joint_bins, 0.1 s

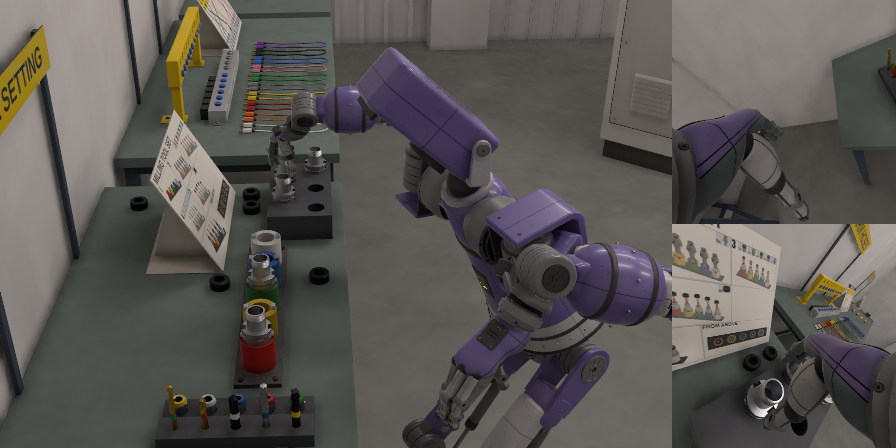R joints 123 123 -92 99 56 -73 64, 210 -712 165, 0 0 -100, 13 -99 0, 77, tips 15 1 124, 24 93 126, 6 92 126, -10 40 66. L joints 103 117 -47 128 98 -73 27, 335 429 322, 0 0 -100, -99 -17 0, 96, tips 15 12 123, 21 -106 124, 4 -106 125, -13 -107 122. Torso joints 385. Base. Camera 923 1281 1217, -34 -79 -50, -91 40 -1

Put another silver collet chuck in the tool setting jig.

129 128 121 128 125 133 132 184 128 121 127 129 131 127 128 131 128 128 127 129 128 128 128 128 128 128 128 255 128 128 128 128 128 128 128 128 128 128 128 128 128 128 128 128
